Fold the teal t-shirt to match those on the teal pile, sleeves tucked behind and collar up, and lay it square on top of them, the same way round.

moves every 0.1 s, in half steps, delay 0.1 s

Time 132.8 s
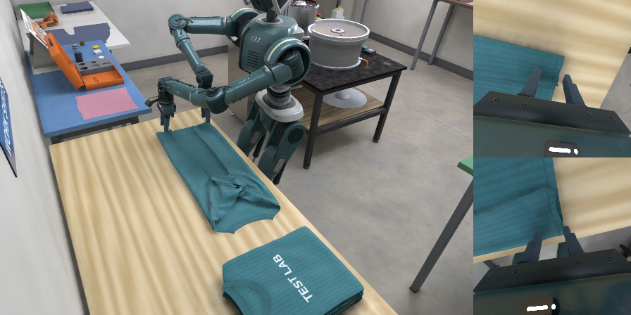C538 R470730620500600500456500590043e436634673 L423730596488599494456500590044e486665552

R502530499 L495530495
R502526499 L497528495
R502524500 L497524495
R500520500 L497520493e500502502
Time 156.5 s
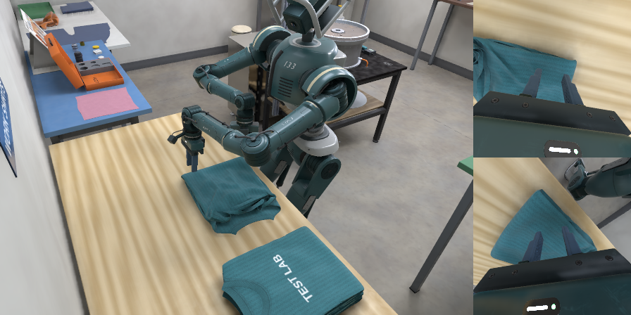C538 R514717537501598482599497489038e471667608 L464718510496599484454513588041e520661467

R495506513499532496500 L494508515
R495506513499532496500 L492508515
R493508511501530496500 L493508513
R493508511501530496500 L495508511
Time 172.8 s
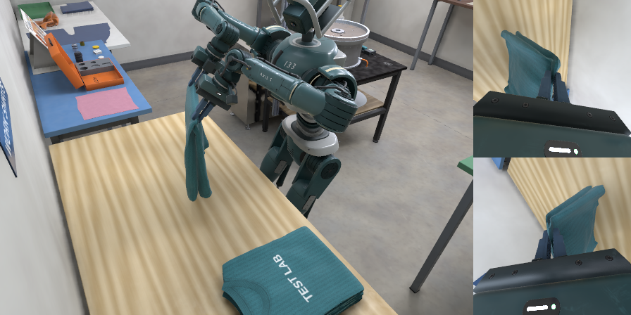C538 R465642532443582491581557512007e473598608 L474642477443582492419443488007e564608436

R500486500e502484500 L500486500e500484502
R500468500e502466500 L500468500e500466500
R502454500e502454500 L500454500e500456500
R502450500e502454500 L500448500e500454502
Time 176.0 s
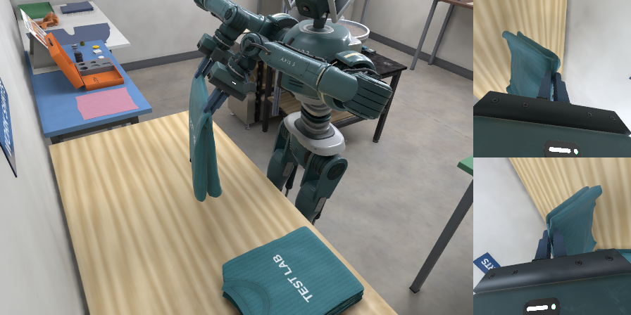C538 R474627515444582488580557517007e478582591 L485627460444582488420443483007e577592424

B496533520
B495535521
B495536522
B495537523
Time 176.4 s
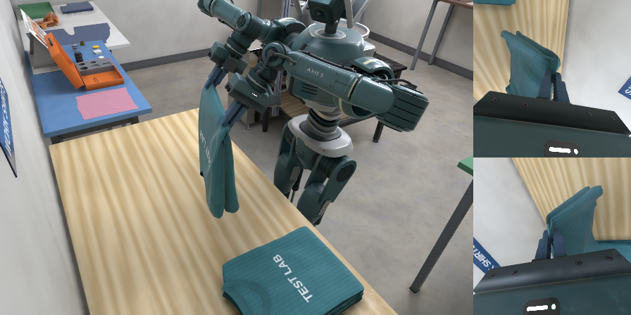C538 R484627496445582485579557522007e483582573 L499627442445582485421443478007e593592412

B494538524
B494538524
B494538524
B495539524
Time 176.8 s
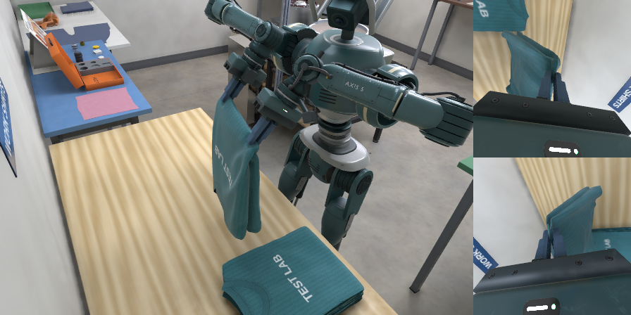C538 R497627475446582481577557527007e491582552 L516627423446582481423443473007e612592399

B495538523
B495537522
B495535522
B495534521
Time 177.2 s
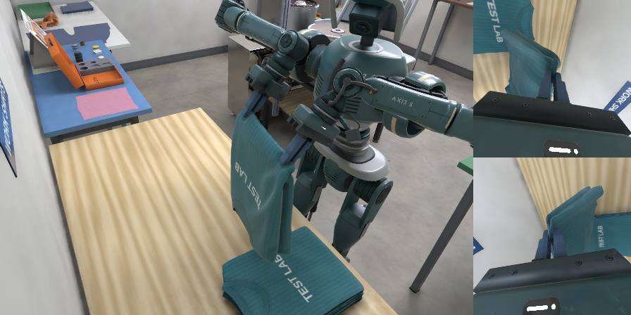C538 R512627456447582477575557533007e501582532 L534627404447582477425443467007e632592388

B495532520
B496529518
B497527516
B497525515
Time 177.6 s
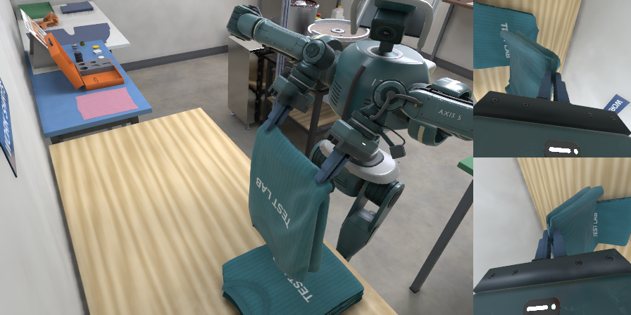C538 R526626440449582474573557537007e510582515 L551627390449582474427442463007e649592379

B497521513
B497518512
B498515509
B499511507
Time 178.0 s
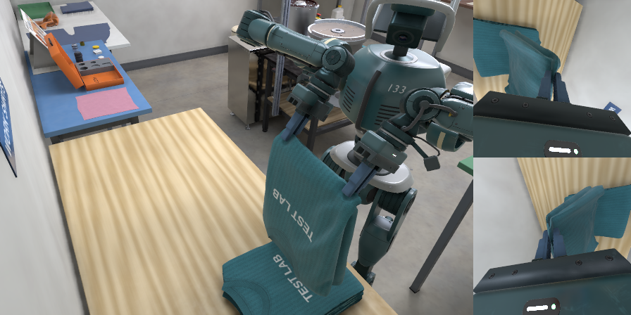C538 R536626430450582472571557540007e516582504 L563627381450582472429442460007e661592374

B499507504
B499504502
hold
hold
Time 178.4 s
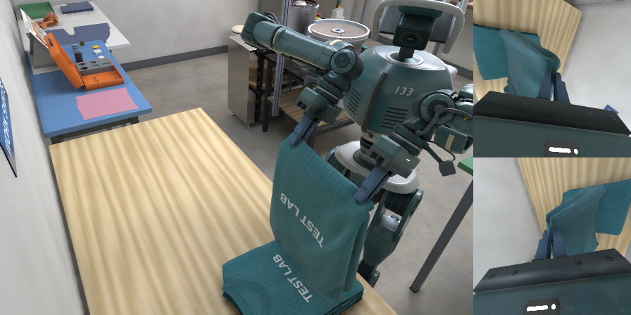C538 R539627426450582471571557541007e519582500 L567627378450582472429443459007e666592372

hold
hold
hold
hold
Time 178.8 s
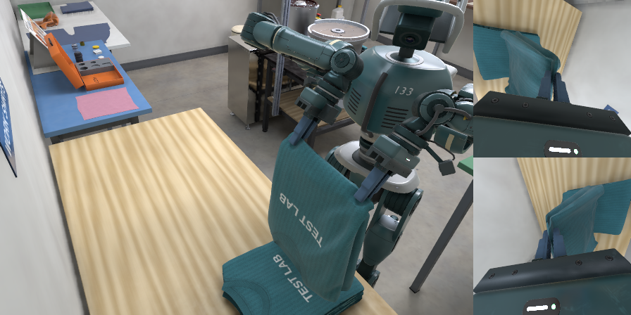C538 R539627426450582471571557541007e519582500 L567627378450582471429443459007e666592372

hold
hold
hold
hold
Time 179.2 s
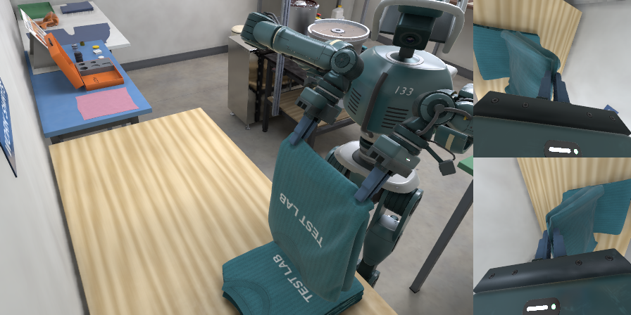C538 R539627426450582471571557541007e519582500 L567627378450582471429443459007e666592372

hold
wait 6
R485500492 L485500492
R469500484 L471500485
R459500480 L459500480
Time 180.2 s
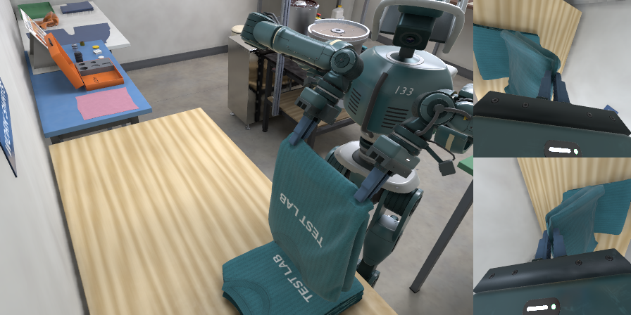C538 R538626426450582471571558541007e519582500 L566627377450582471429442459007e665592372

R456500477500500502500 L456500477
R455500475 L455500475498500501500
R451502472 L451502472
R447502471 L447502471500500502500e460496503
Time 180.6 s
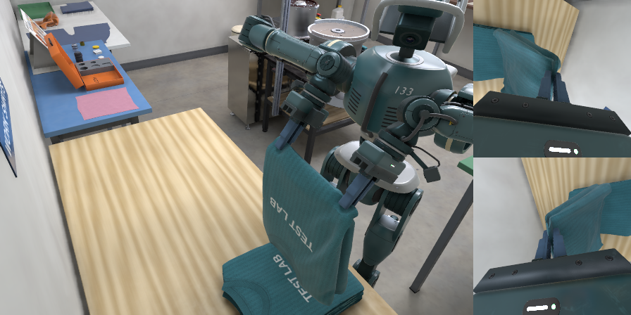C538 R529627421450581471571558541007e517584501 L557627372450582471429442459007e657592372

R445504471500500502500 L445502473
R445504471 L445502473500500502500
R447504471497498503500 L447504471
R447506471 L448506469499500504500
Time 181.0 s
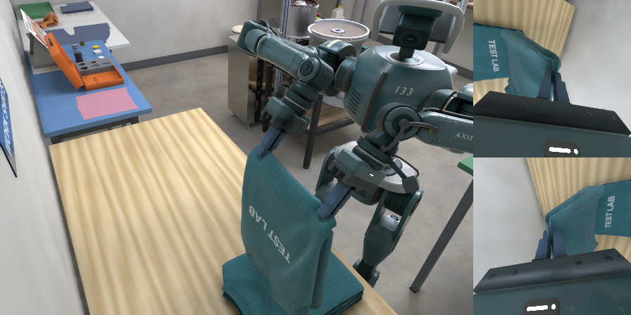C538 R517627414449581471570558541007e516587499 L545628366450581471430442459007e647592373

R447508471 L447508471
R451510474500500502500 L449510474
R455512475 L453510474498500501500e456502512
R456512475 L456510477
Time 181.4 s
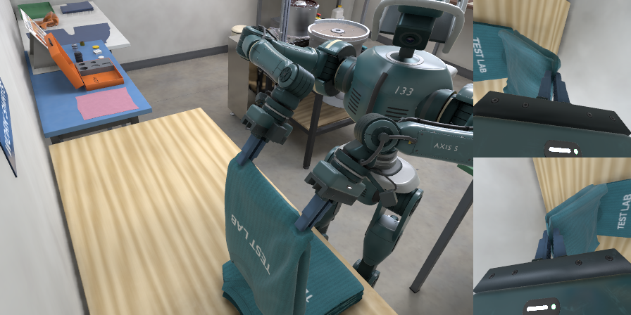C538 R506629408448580470569560540007e516591497 L534630360449581471430441460007e637594374

R460512478500500502500 L460512478
R462514479 L462514479500500502500
R466514480498500501500 L463514481
R471514483 L469514484
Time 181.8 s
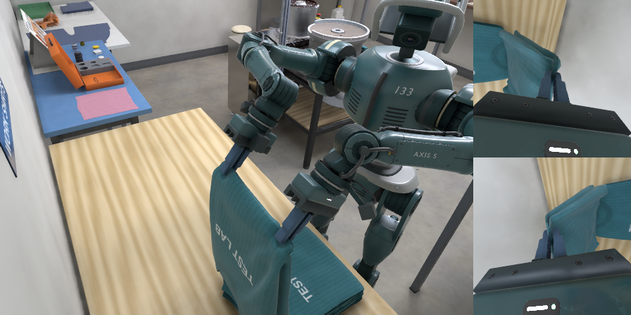C538 R497632403448580470569560540007e516594494 L525633355448580470431440460007e628596377

R474514488500500502500 L475514486
R478514489 L478514487500500502500
R480514489 L480514489
R484514490 L484514490498500501500
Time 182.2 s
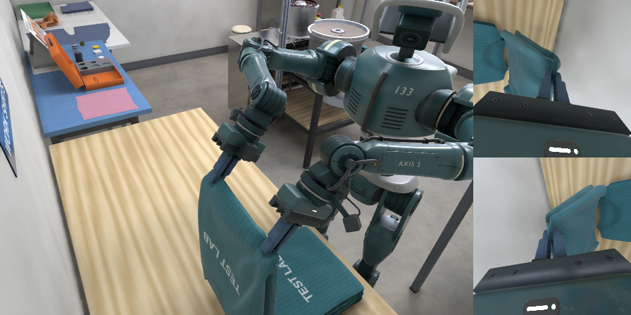C538 R491635400447579470569561540007e517597491 L519636351447580470431440460007e622599379

R486512491 L485512492
R489510493500500502500 L489510493500498502500
R491510496 L491510496
hold
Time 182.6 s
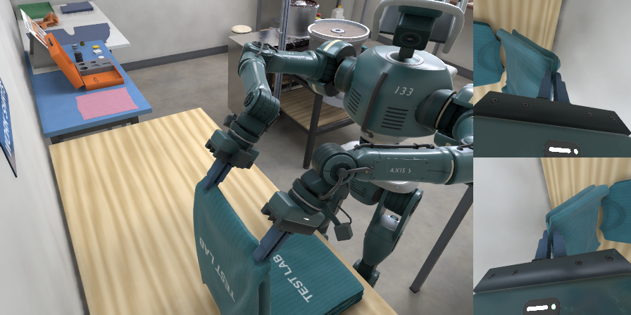C538 R488638398447579470569561539007e517599490 L516639349447579469432439461007e618601380

hold
hold
hold
hold
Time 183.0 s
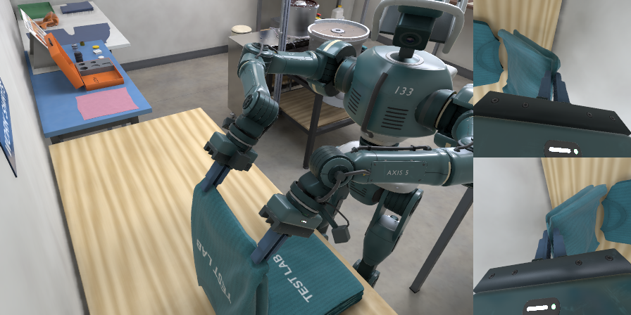C538 R487639398447579470568561539007e517599489 L515640349447579469432439460007e618602380

hold
hold
hold
hold
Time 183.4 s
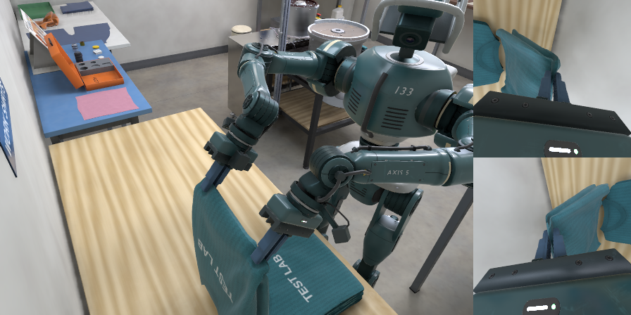C538 R487639398447579470568561539007e517599489 L515640349447579469432438460007e618602380

R500500500
hold
hold
hold
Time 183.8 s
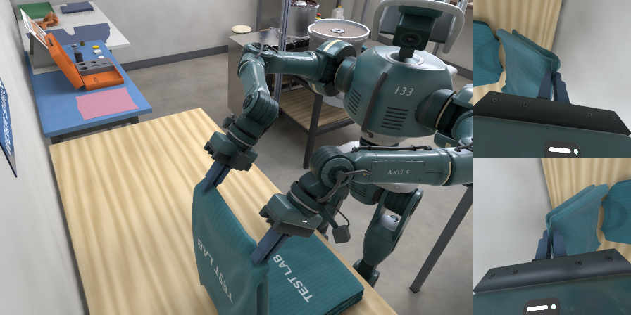C538 R487639398447579470568561539007e517599489 L515640349447579469432438460007e618602380

hold
hold
R502508500 L500508498
R502516499 L502518499
R502524499500498502500 L504524499
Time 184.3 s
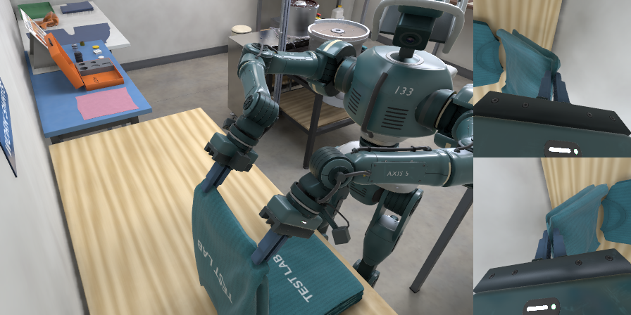C538 R487640398447579470568561539007e517599489 L515641349447579469432438460007e618602380

R504526499 L506526499
R506528501 L508528502e510500494
R510526502 L510526502e512500493
R513524505 L514524503
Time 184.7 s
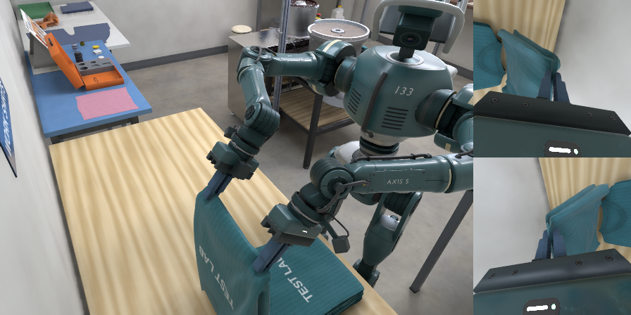C538 R489646397446579469568562540007e516602490 L517647349447579469432439461007e619604379

R515524506 L517524506
R517522508 L519522508
R518518510 L518518510
R518514510 L518514510
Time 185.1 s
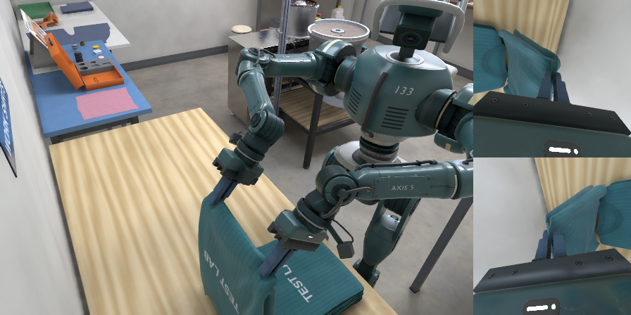C538 R492651399446579469568562540007e515603491 L520652351447579469432438460007e623605377

R516510510 L518510510
R516508510 L518506510
R515506508 L515504508
R509502504 L507502504
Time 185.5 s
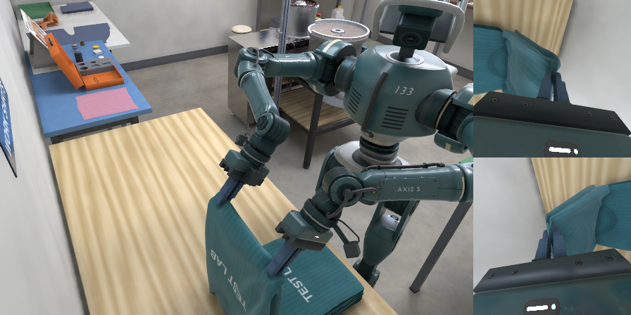C538 R496653401446579469568562540007e514604492 L524654353447579469432438460007e627605375

L502500500500498500500
L500500502
L500500502
hold
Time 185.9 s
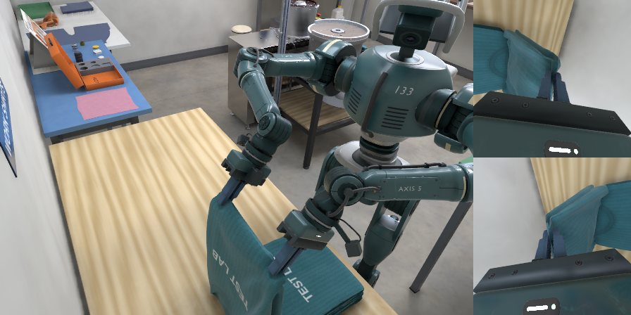C538 R496653401446579469568562540007e514604492 L525654353447579469432438460007e628605374

hold
hold
hold
hold
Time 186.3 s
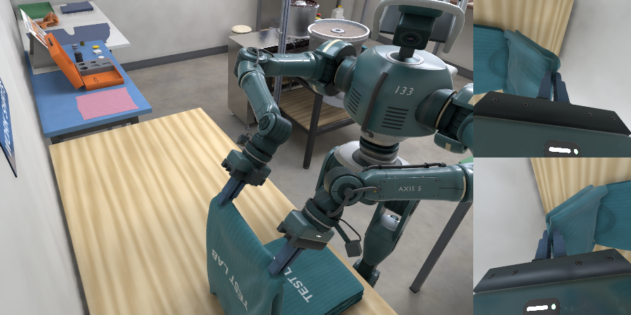C538 R496653401447579469568562540007e514604492 L525654353447579469432438460007e628605374

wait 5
R507504504 L507502504
R512508509 L515506508
R518510512 L520510511
R522512513 L522514511
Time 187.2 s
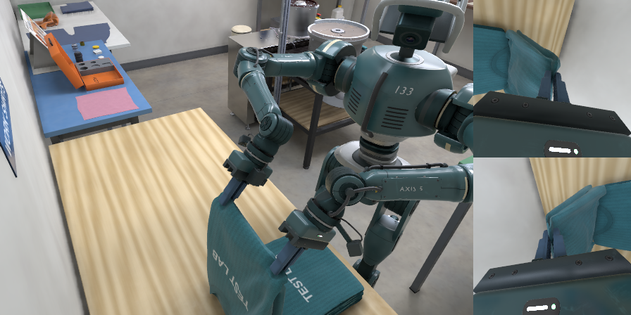C538 R498654402447579469568562540007e514604493 L526655354447579469432438460007e630605374

R523516514 L523516514
R525518516e498496508 L527518515e522494493
R529520517 L531522518
R531522518 L531522518
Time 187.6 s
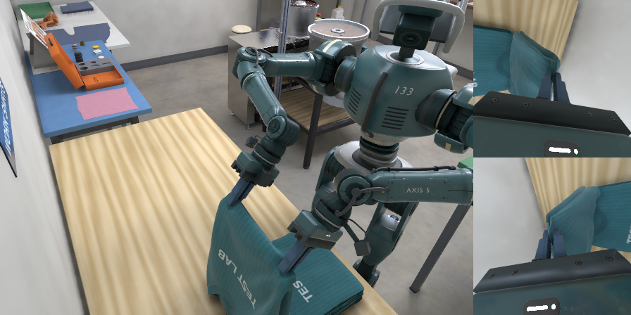C538 R503658405447579469568562540007e513604494 L531658357447579469432438460007e634605372

R531526518 L531524518
R530528519 L531526518
R530526519 L531528518
R529526517 L531528518
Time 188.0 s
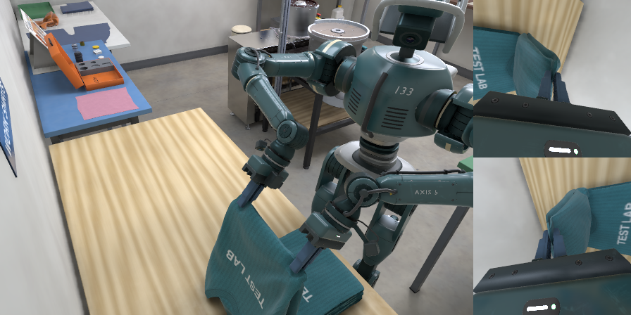C538 R509663409447579469568562540007e512605495 L538663361447579469432438460007e640606370

R527524515 L527526517
R525524514 L523524514
R522522513 L522520511
R516518510 L518518510
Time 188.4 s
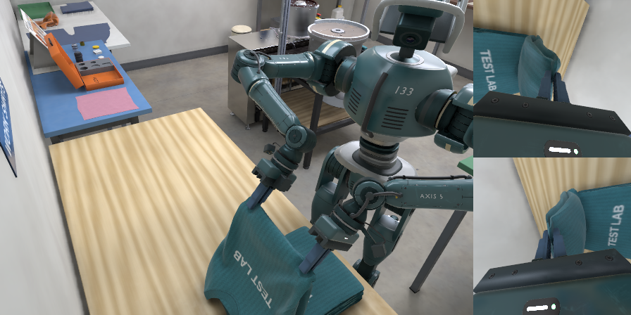C538 R515668413447579469568562540007e512607495 L544669364447579469432438460007e645609369

R509510506
L501502502
hold
hold
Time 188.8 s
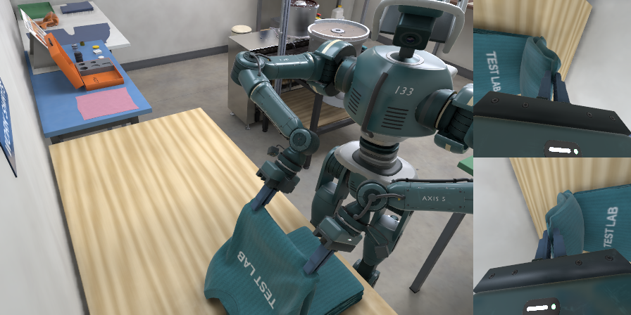C538 R518671414447579469568562540007e512608495 L546672366447579469432439460007e646610369

R500500500500498500500
hold
hold
hold
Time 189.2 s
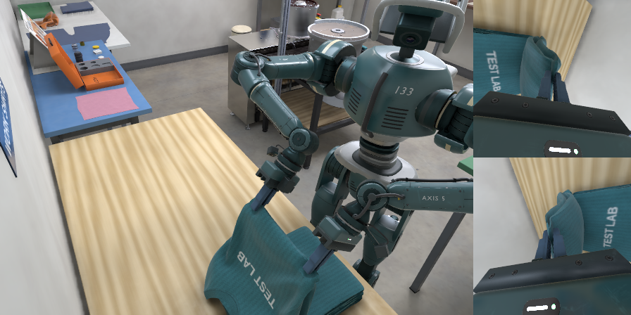C538 R518671414447579468568562540007e512608495 L546671366447579469432439460007e646610369

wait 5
R509506504 L509508504e506496499
R516514510 L517516508
R522522513 L522522511
R525526514 L525526516
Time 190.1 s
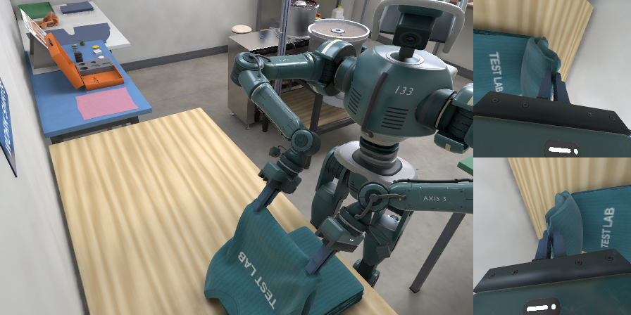C538 R520673415447579468568562540007e512609495 L548674367447579469432439460007e647610368

R527528517 L527528517
R529528517 L529530517
R530532519 L532532520
R534536520 L534534520
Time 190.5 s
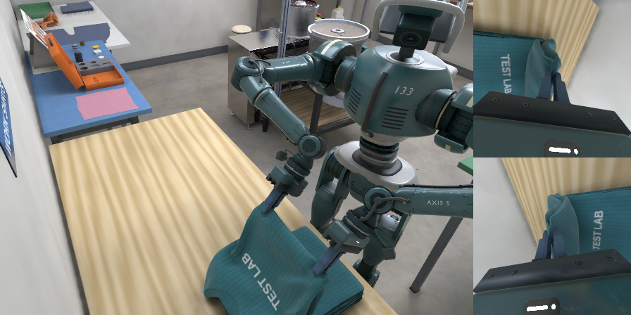C538 R526679419447579468568562540007e512612494 L554680371447579469432439460007e651613368

R536536521 L536538521e525536498
R536538523e502514492 L534538520e531546499
R536538523 L536538521e533554501
R536538521 L536538521e534554504
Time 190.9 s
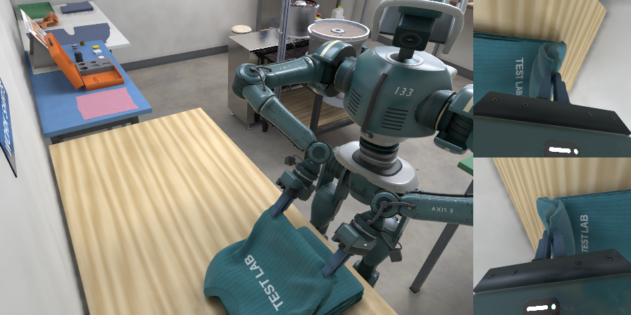C538 R533687424447579468568562540007e513616491 L562688376447579469432439460007e657620367

R536540521 L536540521e534550506
R536538521 L534538520e531542507
R534538522 L532536520e527536508
R532536520 L532534520e529534509
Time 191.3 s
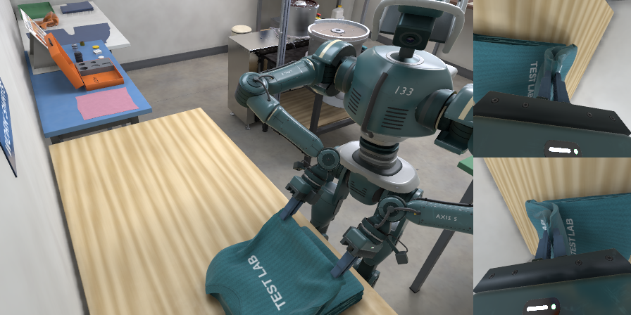C538 R541696428447579468568562540007e515621487 L570696380447579469432439460007e664631368

R531534518 L530534519e528536511
R529532517 L527532515e528536513
R525530516 L525530514500498502500e526532512
R523526516 L523526514e524526512
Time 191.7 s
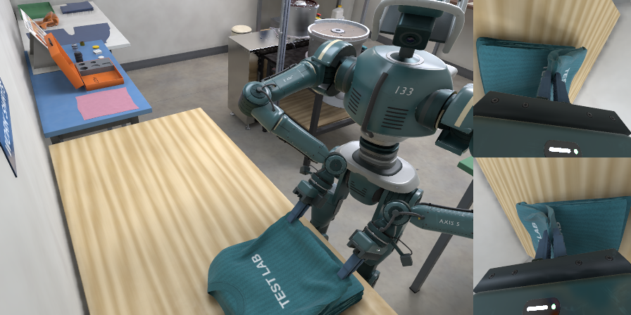C538 R548703432447579468568562540007e518627484 L576703384447579469432439460007e670639371

R520522513 L520522513e518522510
R516520510 L516520510e517518508
R509510506 L509512506
hold
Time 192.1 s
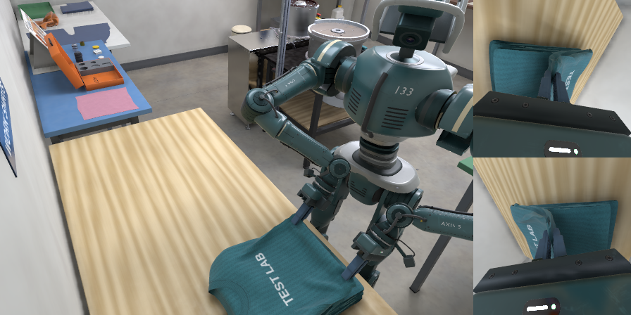C538 R552708435447579468568562540007e520631482 L580708387447579468432438460007e674644373

R502500500
hold
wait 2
R505504503 L505504503
R511508507 L511508507e513508505
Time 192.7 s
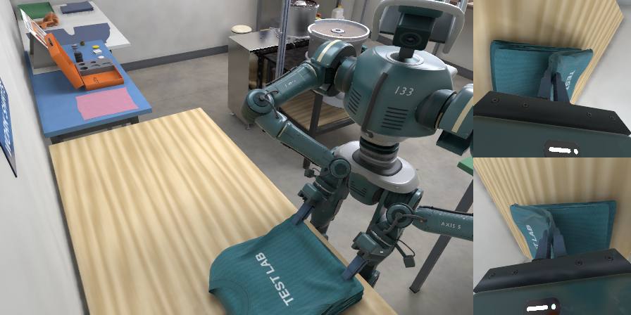C538 R552708435447579468568562540007e520632482 L580708387447579468432438460007e674644373

R515510508500500502500 L517510508e518514510
R516510510 L519512508e521512509
R518514510 L519514508500500502500e521510509
R518516510500500502500 L516514510e518512510
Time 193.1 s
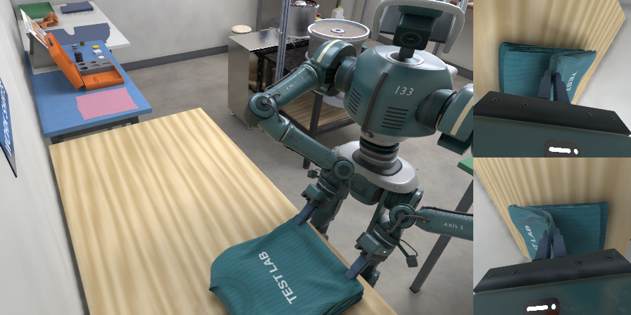C538 R555710437447578468567562540007e522634481 L584711389447579468432438460007e677646375

R518516510 L518516512e518512510
R518516510 L518518510500500502500e518512510
R518518510 L516518510e518512510
R516518510500500502500 L517518508e516512512
